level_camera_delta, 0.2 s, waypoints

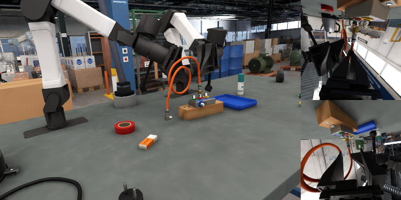R 106 116 666, 88 47 1, -1 1 100, 52. L 165 102 666, -57 10 -82, 81 -6 -58, 6. Camera 241, -2 26 97, 100 7 0

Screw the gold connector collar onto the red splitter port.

L500504499501500501494
